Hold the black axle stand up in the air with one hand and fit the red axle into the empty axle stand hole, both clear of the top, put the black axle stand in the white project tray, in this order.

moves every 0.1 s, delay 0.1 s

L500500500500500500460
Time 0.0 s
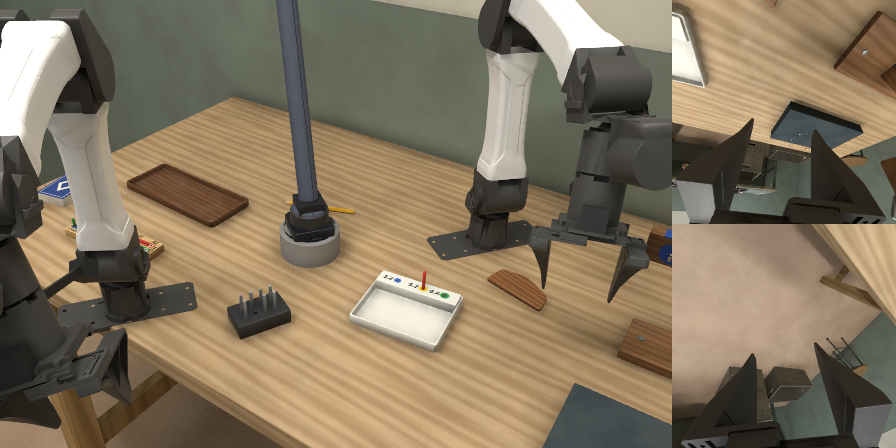C534 R440626359530592476595474518075 L577624405488592462593496462075

R502500502499497499500 L497500503500499500460
R505500505496492498500 L492501508500498500460
R509501510494486496500 L484501513500497500500
R513501516493481494500 L476501518
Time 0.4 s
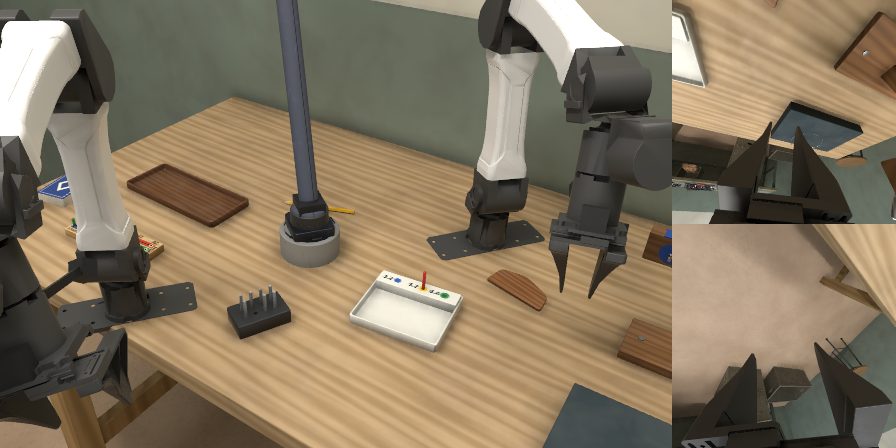C534 R440626359530592476595474519075 L576624405488592462593496462031

R516500521491477492500 L470500520499500501500
R517499524490474491500 L468500520497503502500
R517500526490472491500 L469500519496508504500
R517501528490471491500 L471500516494513506500
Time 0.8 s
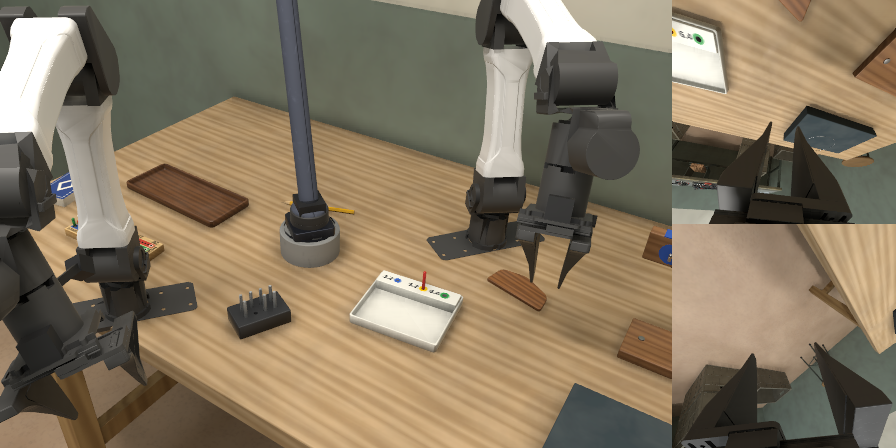C534 R443627365539589478588471537075 L567625411486591462591497460031

R516502529491471491500 L475500513493516508500
R516503533492471491500 L479500511493518509500
R515503534492471491500 L481500511492519509500
R514503535493471492500 L482500511492519509500
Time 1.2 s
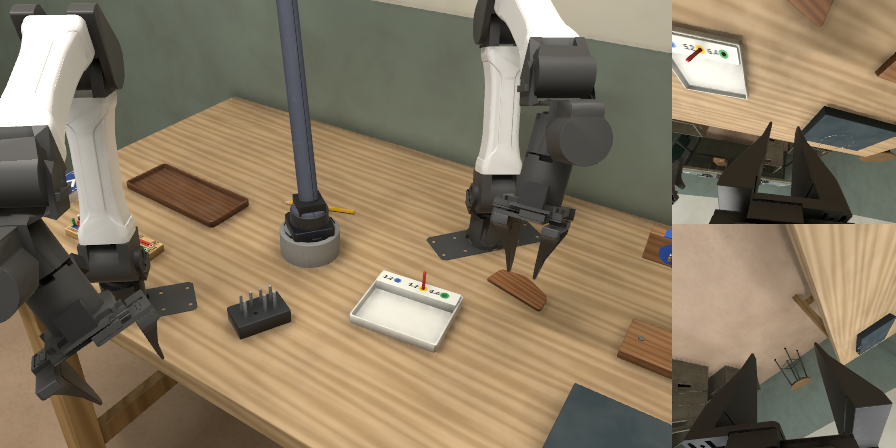C534 R446628373549585482575469559075 L561625416476589460586500449031

R514503536493471492500 L481500513493519509500
R514503535493471492500 L481501514494519510500
R514503535492471491500 L482501515494519510500
R514503534492471491500 L482502518495519510500
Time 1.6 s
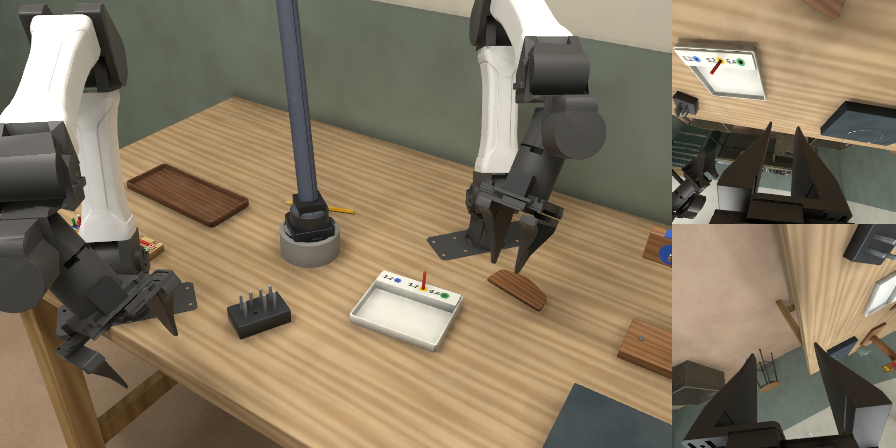C534 R449629382557581489556471578075 L557624420464584460577502436031

R514503534492471491500 L482501519495519510500
R514503534492471491500 L481501520495519510500
R513503534493471492500 L481501519495519510500
R513503534492471492500 L481501519495519510500
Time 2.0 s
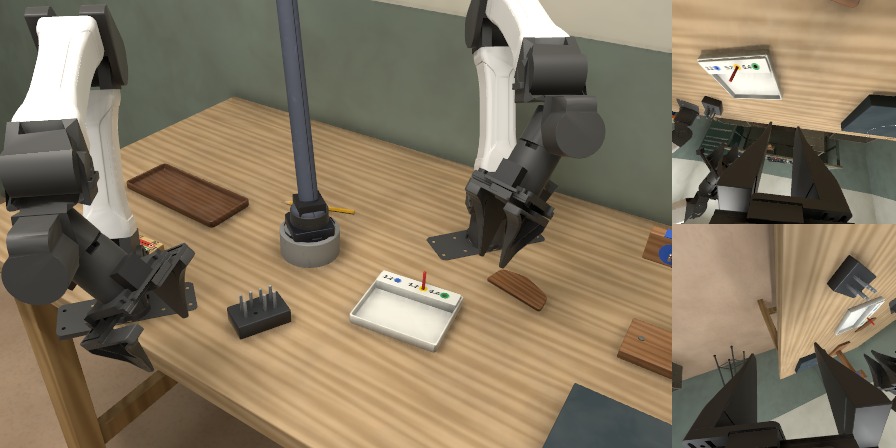C534 R452630390564577498533474591075 L553624423452579461566504425031

R512504534492472492500 L481501518495518510500
R511506534492472491500 L481502518494518510500
R511508533492472491500 L481504517494518510500
R511510532491472491500 L481506516494518510500
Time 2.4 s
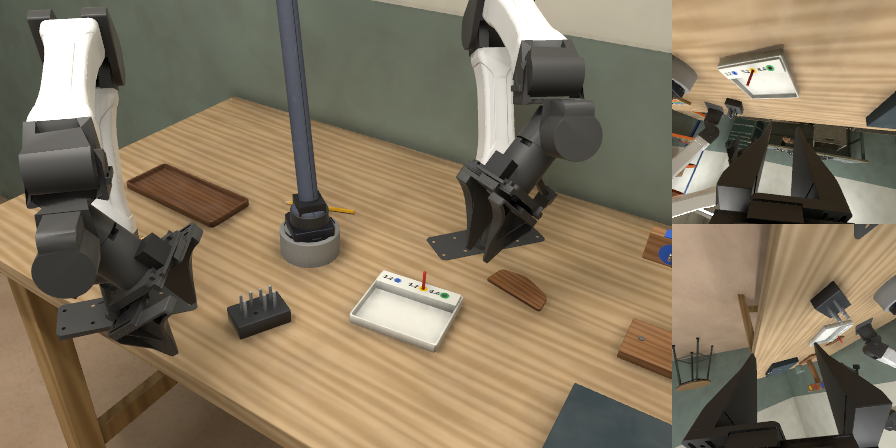C534 R455631398567574509508481598075 L548625427441573466554504416031

R512511532491471491500 L482508515493518510500
R512512531490472491500 L483510513492518510500
R513512528490472491500 L483512512491518510500
R513513525489473491500 L483513512491518509500
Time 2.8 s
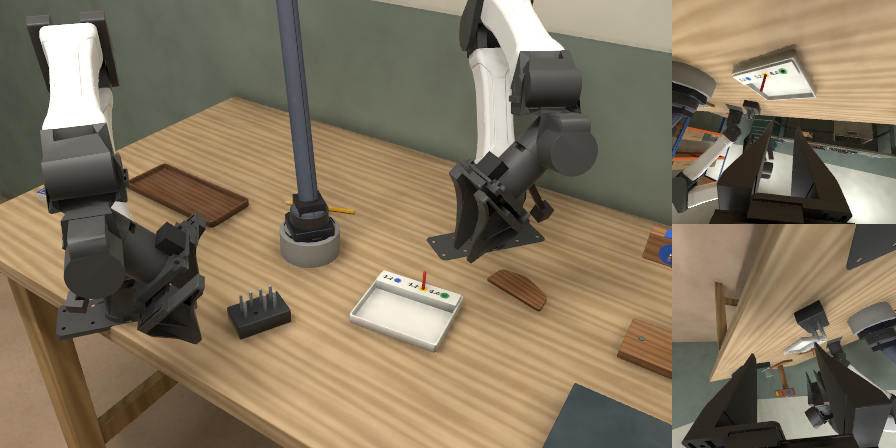C534 R458634406568571519485488598075 L545627430432567471542503409031

R513512522490475491500 L483514512492516508500
R511511520491479492500 L485513510494514508500
R509509516493484493500 L488512508496511506500
R507506513496489495500 L492509506498508505500
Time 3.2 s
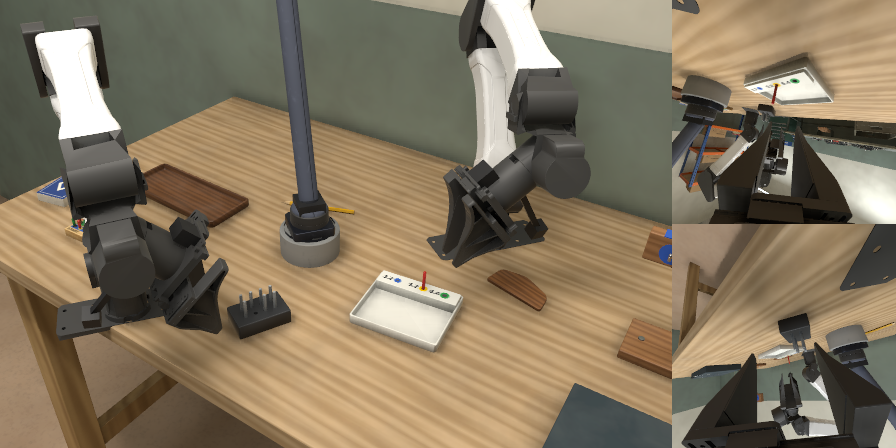C534 R460638413565569530461497592075 L541632434424562479529502404031

R505504509498493496500 L495507504
hold
hold
hold
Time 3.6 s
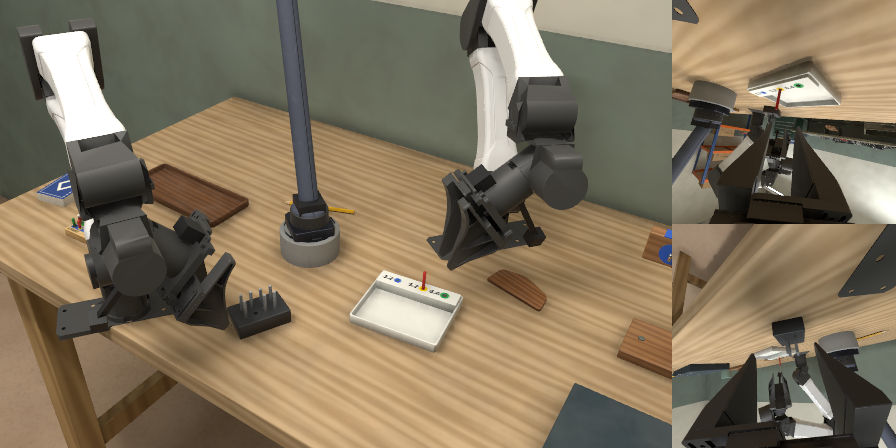C534 R461640416564569534453501588075 L540634436422560482523501403031

R507503503500500498500 L495504500499500501491
R511506505501501498500 L493506498499498500500
R514512509 L490510498499497500500
R515517511 L487513499
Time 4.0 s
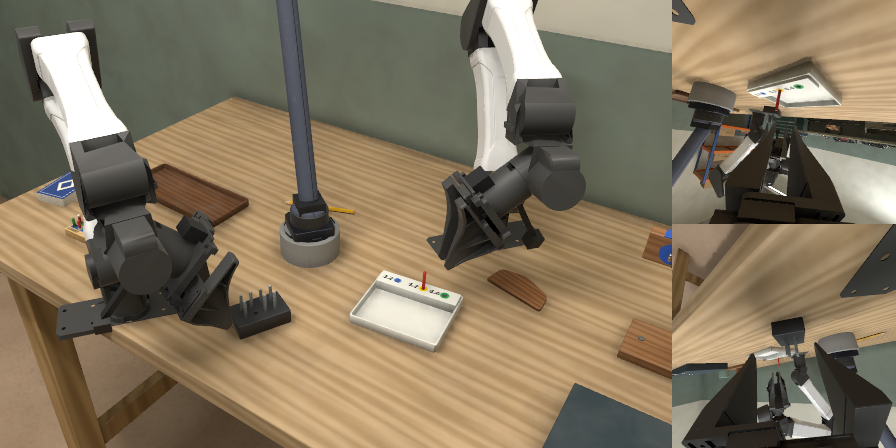C534 R462640417564569534452501588075 L539635436421559482522500403022

R515521511501502499500 L486516499
R515523509 L486518499499496500500
R514521505500503500500 L489517498499497500500
R512518501499503500500 L492514496498497499500
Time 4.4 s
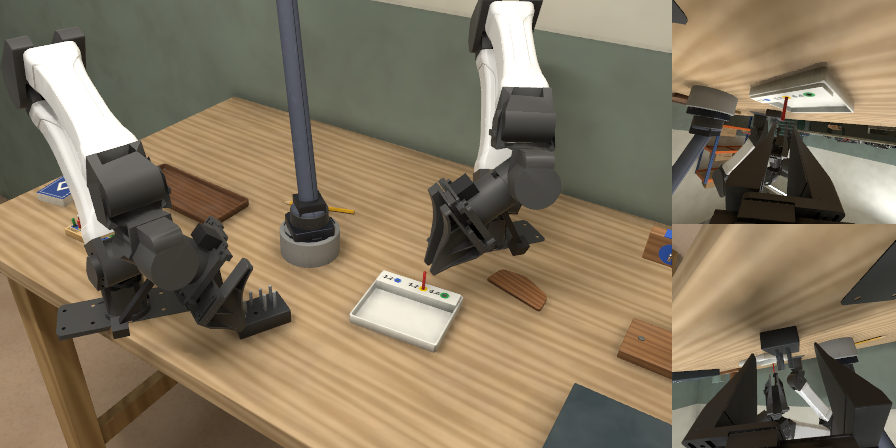C534 R465645422564568537450499587075 L535638437421559483522500402022

R509513498 L496511497499498499500
R506509496498502501500 L498510499500499499500
R502507497
hold
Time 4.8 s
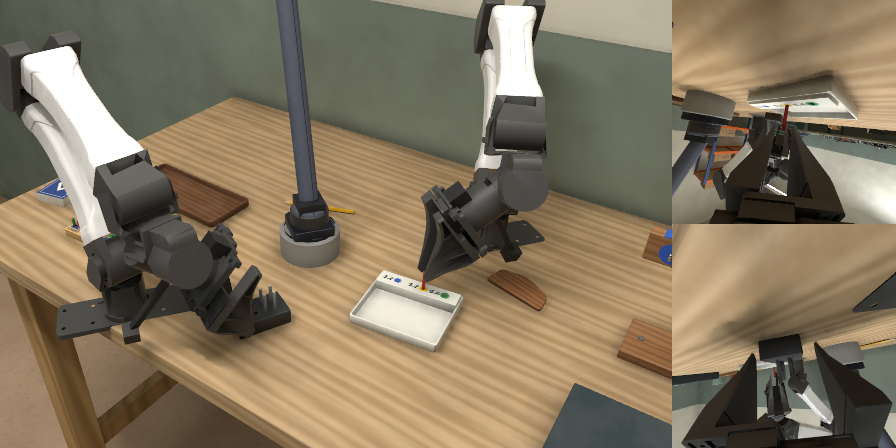C534 R468649423564567536451500587075 L532641437421558482523500403022

hold
hold
R499505500500501501460 L501505501502500498478
R499505500500500501460
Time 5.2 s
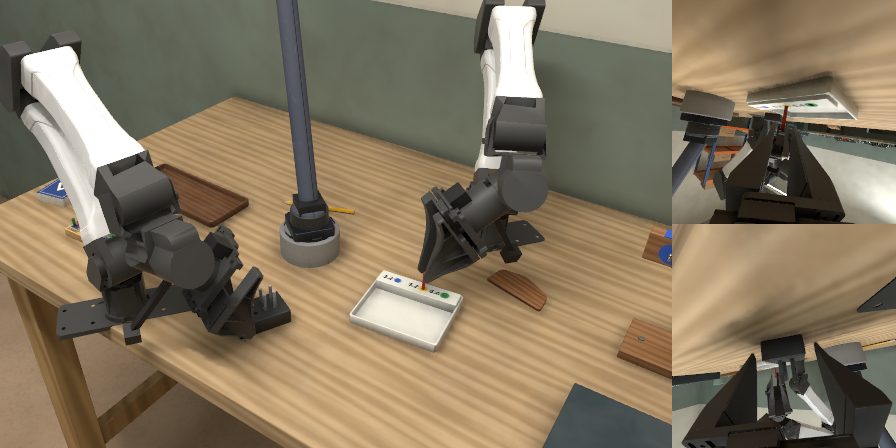C534 R468649422564568536452500588071 L532641437421558481523499403021

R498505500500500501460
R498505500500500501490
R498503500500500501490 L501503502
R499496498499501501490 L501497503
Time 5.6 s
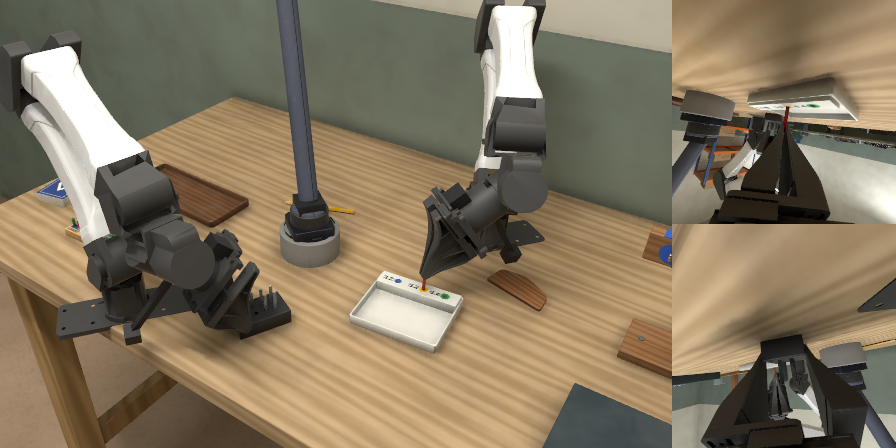C534 R468650422564568535452500588049 L532642437421558482523500403003

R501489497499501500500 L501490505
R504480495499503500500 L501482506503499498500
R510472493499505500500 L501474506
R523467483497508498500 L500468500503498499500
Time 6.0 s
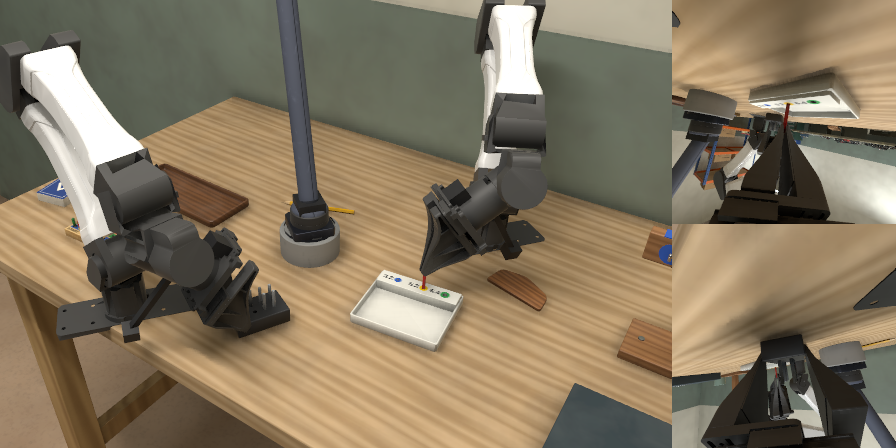C534 R468648422564568535453499588049 L532639438421559482522500403003

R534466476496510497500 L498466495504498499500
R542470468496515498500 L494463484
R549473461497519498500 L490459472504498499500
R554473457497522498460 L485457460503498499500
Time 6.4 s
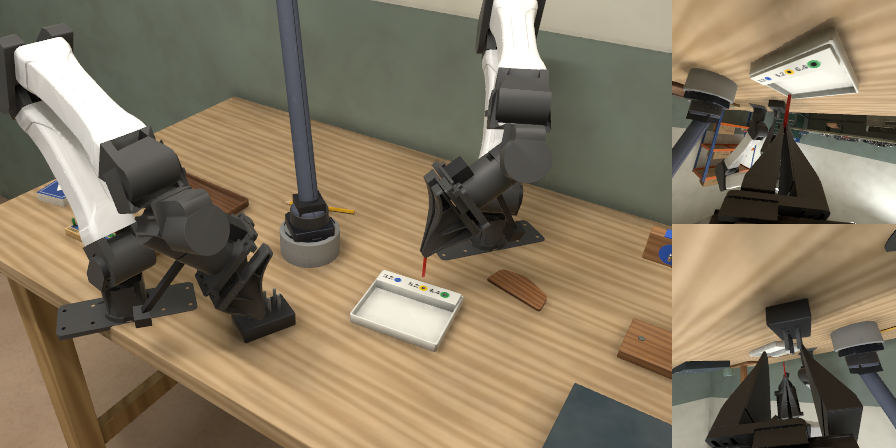C534 R476640418567568530458501591039 L531629435421558482523501403003

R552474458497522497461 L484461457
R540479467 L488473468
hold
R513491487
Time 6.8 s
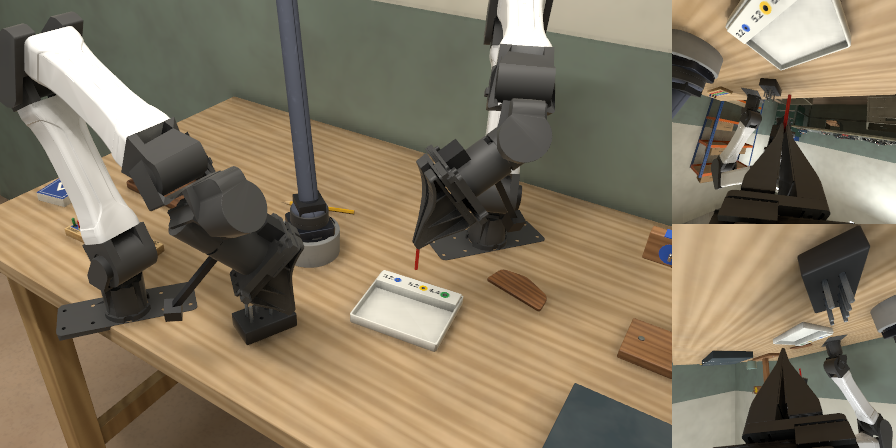C534 R489634408572567518473503596000 L527618423421558482523502403003

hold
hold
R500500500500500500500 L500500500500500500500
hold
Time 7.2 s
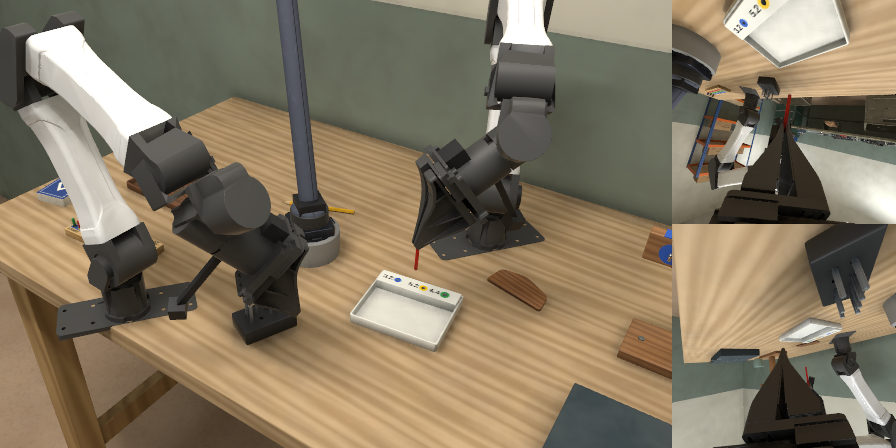C534 R490634407572567515477503597000 L527618423421559482524503403003

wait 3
R500500500500499500540
R500500500500499500540
R500500501500499500540
R501500501500499500540
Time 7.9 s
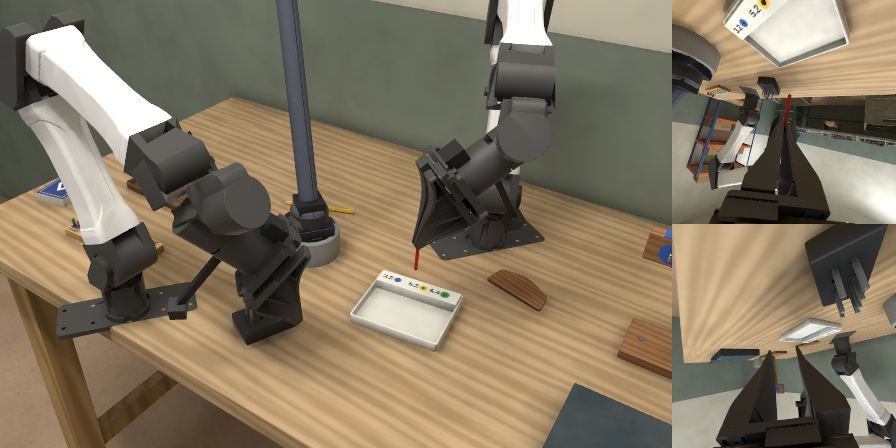C534 R490634407572567515477503597041 L527618423421559482524503403003

R501500501500499500526
hold
R498499502500498500500
R491498507501494499500
R482496513502489499500
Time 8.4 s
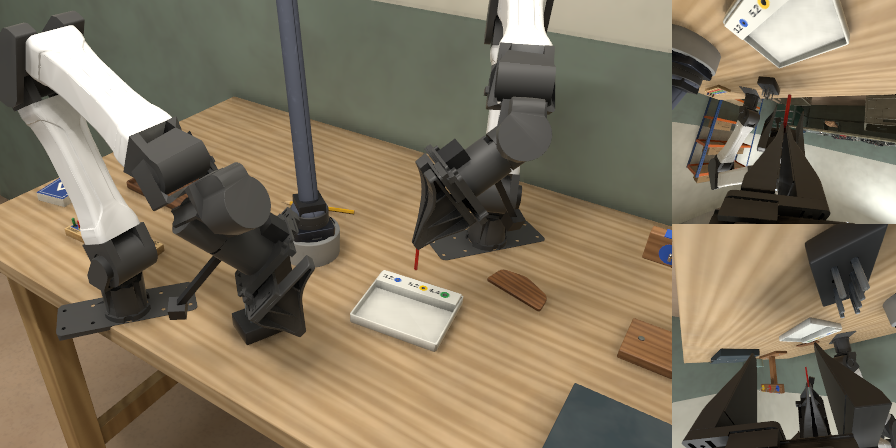C534 R490634407572567515477503597075 L527618423421559482524503403003

R472491517503485498500
R463490520503482497500
R453498527505480498500
R447508533506478500500
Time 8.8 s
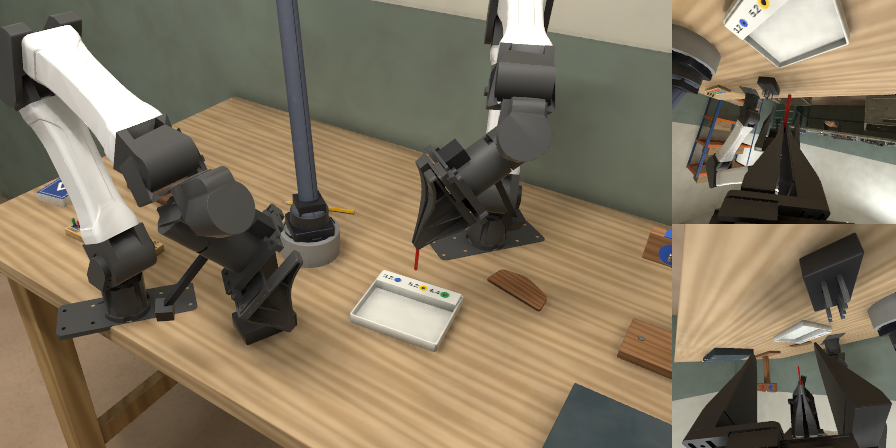C534 R484632408572567520470503595075 L527618423421559482524503403003

R447518535507477502500
R451525535507478503500
R463525529506482503500
R477520520503487501500
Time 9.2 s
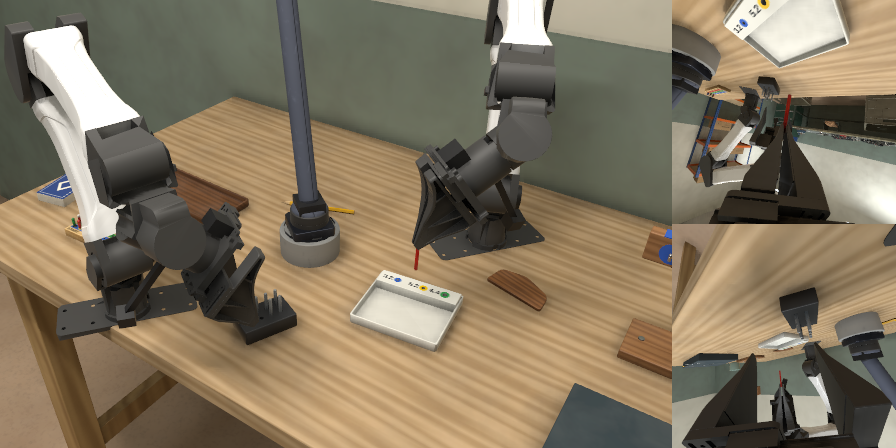C534 R470635412567567532457500590075 L527618423421559482524503403003

R489511512
hold
hold
R499502504
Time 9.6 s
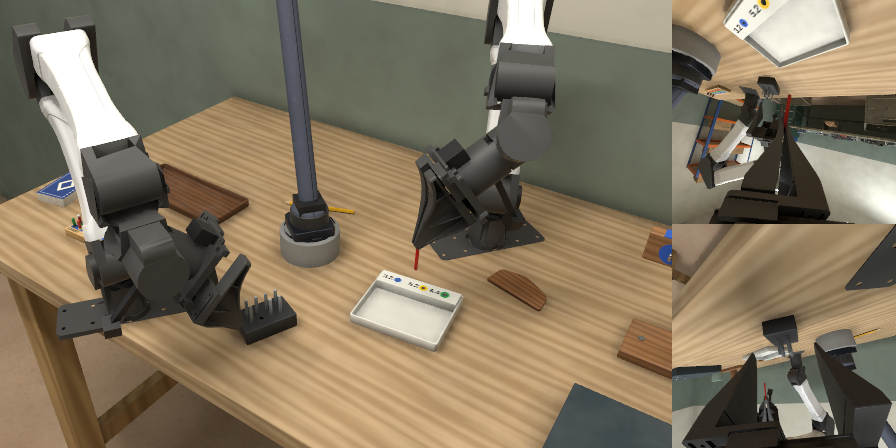C534 R465640416562568539448498585075 L527618423421559482524503403003

R500502504
R505504503501501498500
R510506502500502497500
R514511504
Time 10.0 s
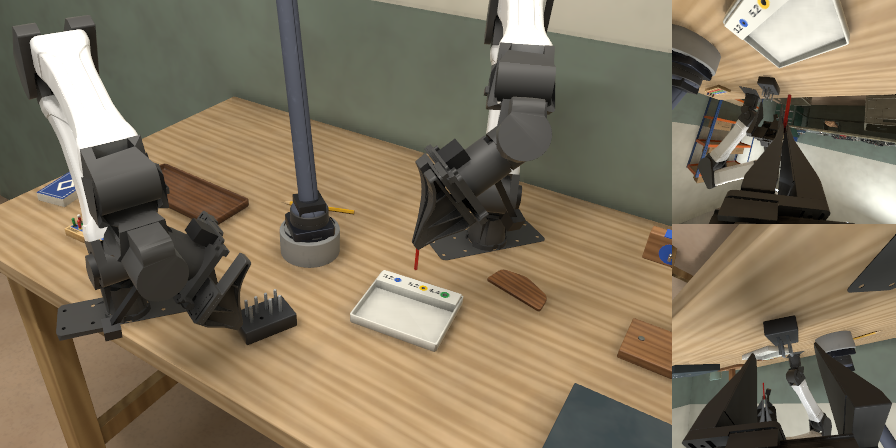C534 R465640416562568539447499585075 L527618423421559482524503403003

R516515506499502496500
R517520505499502497500
R516523503498502498500
R514522501
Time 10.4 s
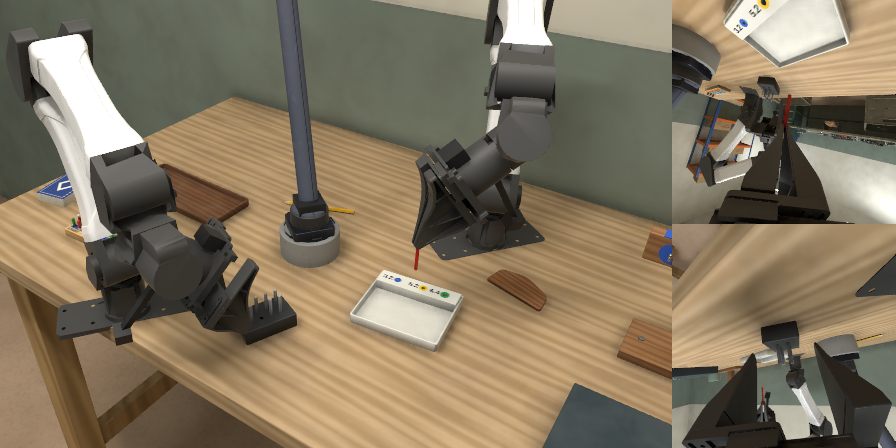C534 R468644419562568539447500585075 L527618423421559482524503403003

R510519499498501499500
R506515499499501501500
R502511499
R500508500
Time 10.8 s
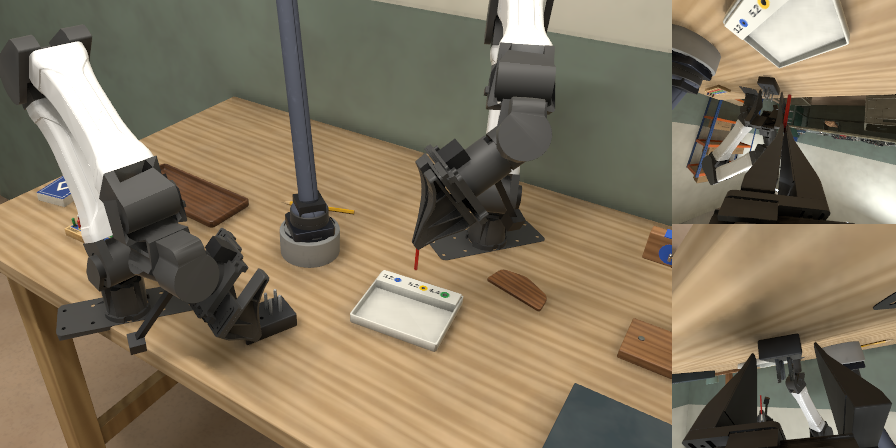C534 R470649420563567540447500585075 L527618423421559482524503403003

hold
R498506501500500502500
hold
hold
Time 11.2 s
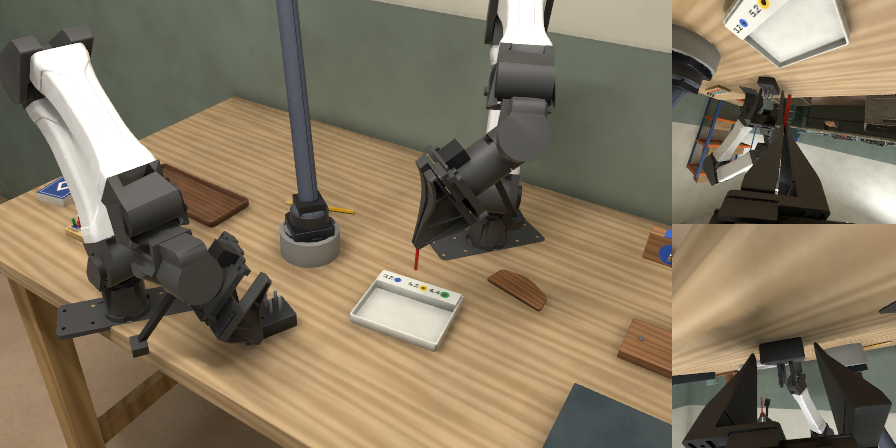C534 R471650420563567539447500585075 L527618423421559482524503403003

R498504500500500501460
R498504500499500501460
R498503500499500501460
R498504500499500501460
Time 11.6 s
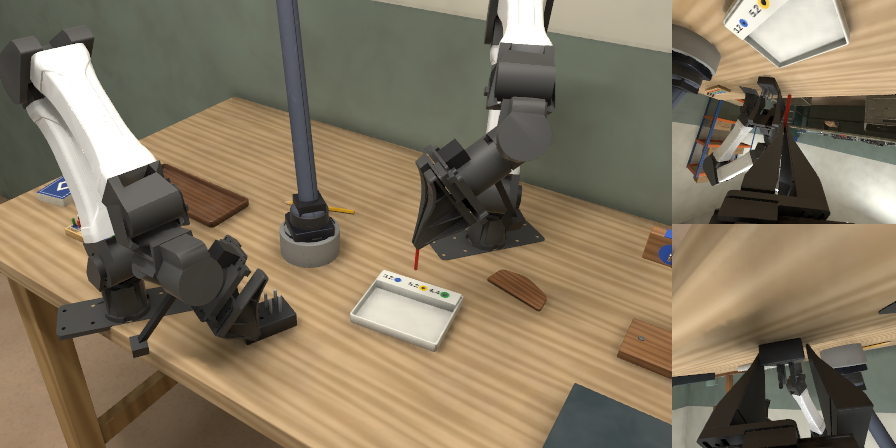C534 R471651420563567540447500585050 L527618423421559482524503403003

R498501500499500501490 L499499499
R500494498499501501490 L497495494501500500500
R501485497498501500490 L493489487502500500500
R505476496499503499500 L489480475
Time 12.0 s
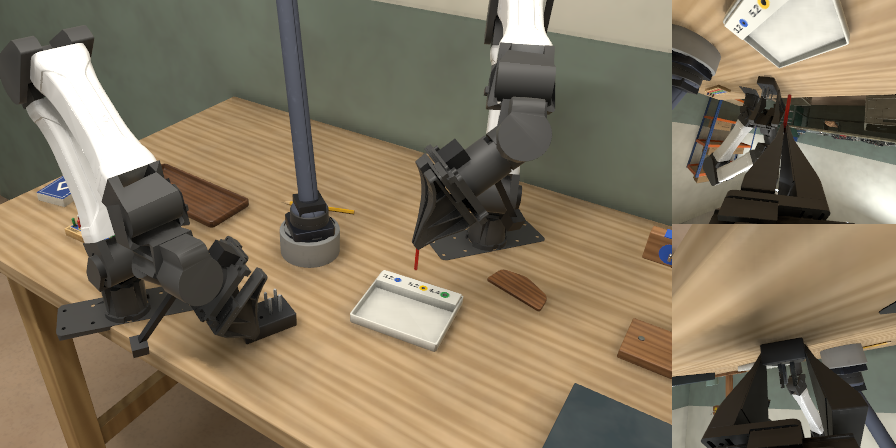C534 R471651420563567540447500585050 L527618423421559482524503403003

R512468492499505498500 L484471463501500499500
R524465483497508496500 L479466453500500499500
R533466476496511496500 L476467449499499499500
R541469470496515497500 L476474452499499499500
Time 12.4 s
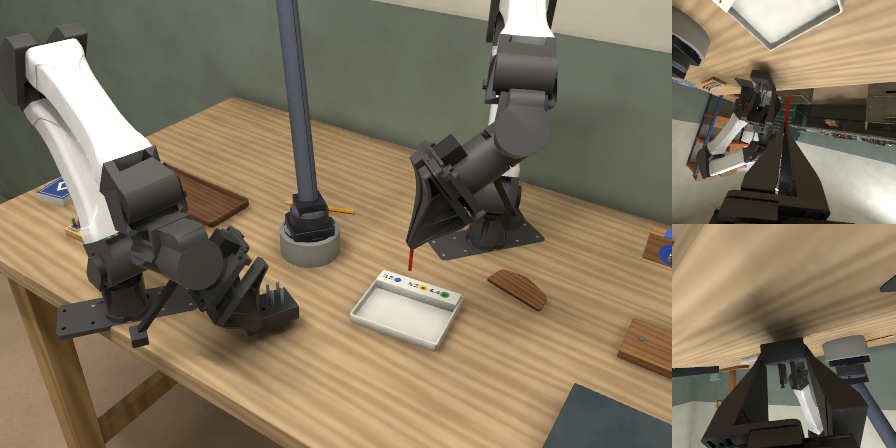C534 R473645419565567537449502586050 L523611414421558483523503403003

R549470465496520497500 L478482460499499499500
R556469461497523496500 L482489470499499500500
R560468459498526495500 L486494479498499500500
R561466457499527494500
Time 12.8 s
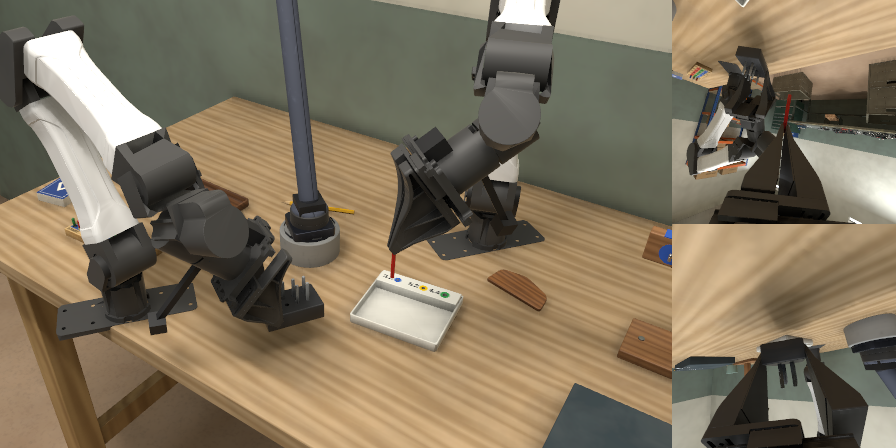C534 R481639414568567530457503590050 L516604401420557482522501402003

R560466458500528494500 L495496492
R555468464500526494500 L497496494
R547472472501522495500
R536477480
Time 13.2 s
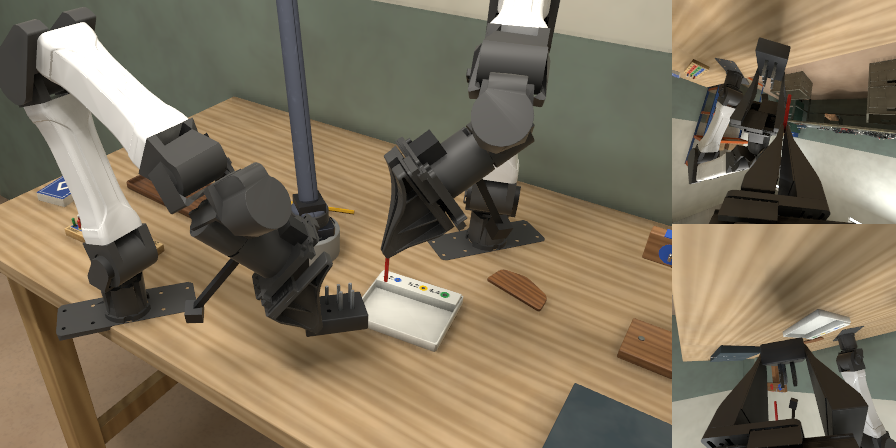C534 R496632405573567515477503597050 L514604399420557482522501402003

R527483486
R518487491
R513490495498503497500
R510490496498501496500
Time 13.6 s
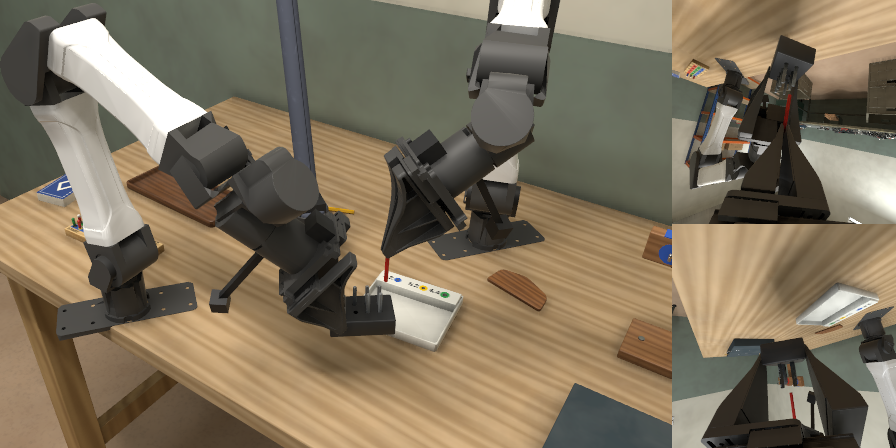C534 R504628400575566506492501600050 L514604399420557482522501402003

hold
hold
L494501493499499499500
L489505492499498499500
L483508491498497498500
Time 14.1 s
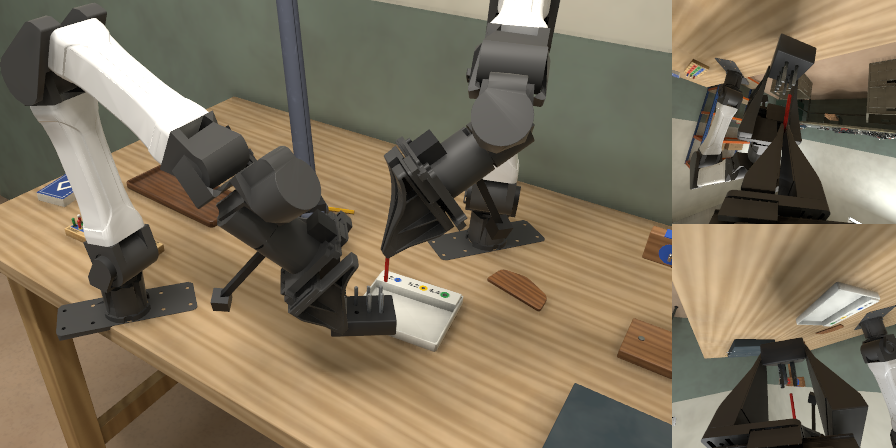C534 R504628400575566506492500600050 L514604399420557482522501402003

L478510490497497498500
L477514491497498499500
L480519492498498499500
L486524494499498499500
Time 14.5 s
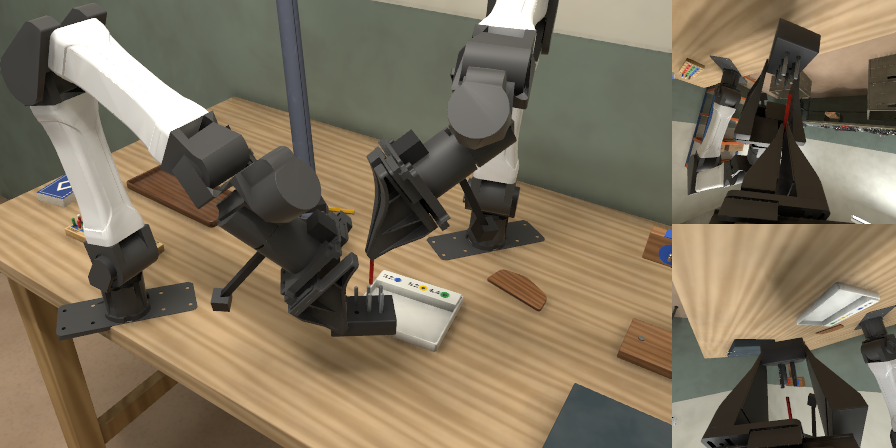C534 R504628400575566506492500600050 L510604398420557481522498402003

L491527495500499499500
L495527497
L497525498501499499500
L498521499
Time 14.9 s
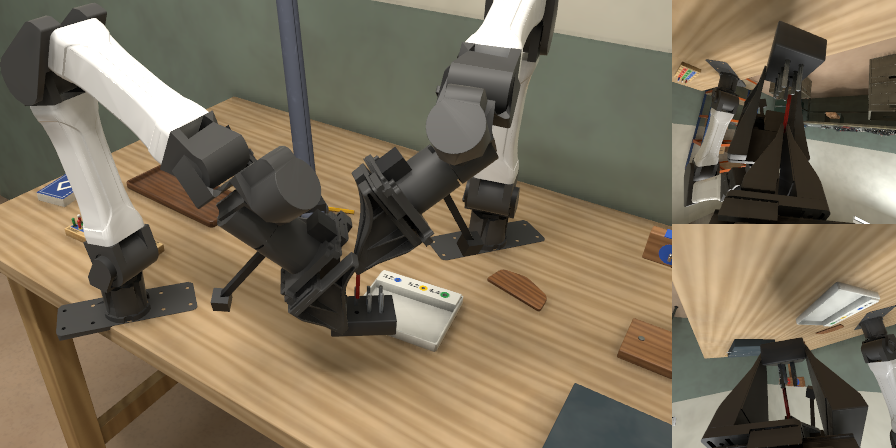C534 R504628400575566506492500600050 L506609398420557480522497402003

L498516500502499498500
L498512500
hold
hold
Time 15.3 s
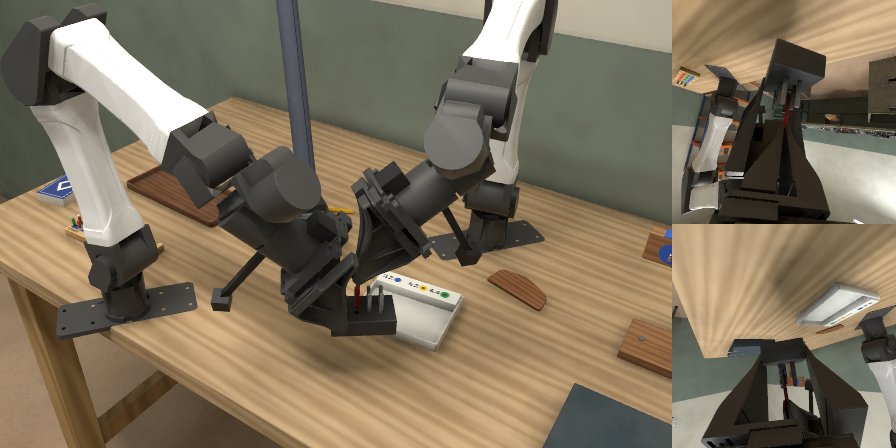C534 R504628400575566506492500600050 L506613398421558481522497402003

hold
L499510500503499499500
L498511500504498499500
hold
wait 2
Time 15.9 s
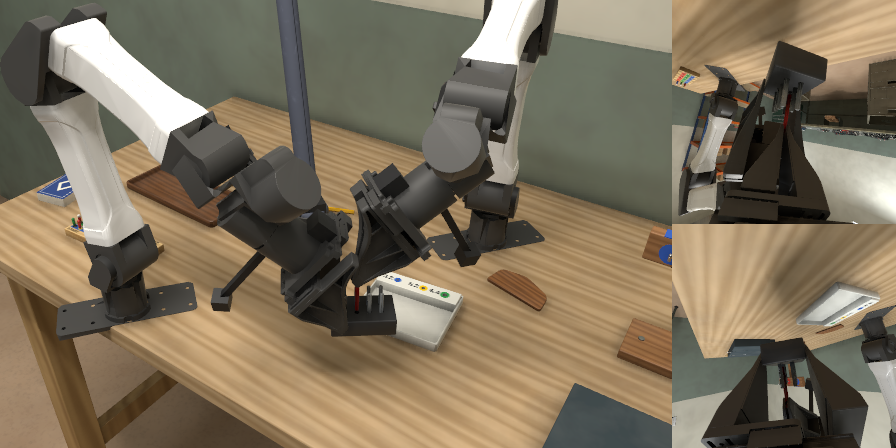C534 R504628400575566506492500600050 L505614398421558481523498403003

L499509500
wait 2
L499509499500501498500
L500509499
L500509499499502498500
L500509499500501498500
L500509499500501498500
